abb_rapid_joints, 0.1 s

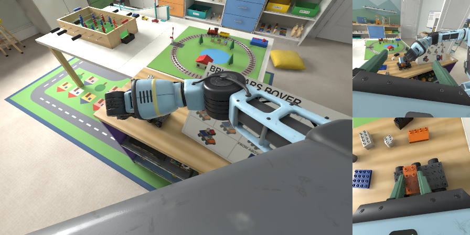R joints 100 -2 -98 66 -137 97 120, 593 -32 52, 45 -47 -76, -73 -68 -1, 30. L joints 37 49 18 110 -52 76 -55, 441 311 341, 28 -96 -7, -96 -27 -10, 110. Torso joints 409. Base. Camera 178 -22 544, 55 -17 -82, -30 -95 0
T_ROB_R: MoveAbsJ [100.3,-2.5,-98.1,66.5,-137.1,97.0,120.4], vmax, fine, tool0;
T_ROB_R: g_MoveTo 30.5;
T_ROB_L: MoveAbsJ [37.4,49.2,18.1,110.5,-51.9,75.6,-55.3], vmax, fine, tool0;
T_ROB_L: g_MoveTo 110.0;
Set_torso [409.1];
Set_base [0.0,0.0,0.0];

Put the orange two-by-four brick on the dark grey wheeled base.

T_ROB_R: MoveAbsJ [99.0,-2.4,-98.5,65.2,-136.7,95.1,120.1], vmax, fine, tool0;
T_ROB_R: g_MoveTo 0.0;
T_ROB_L: MoveAbsJ [38.2,49.4,17.6,110.1,-51.9,75.6,-55.2], vmax, fine, tool0;
Set_torso [408.0];
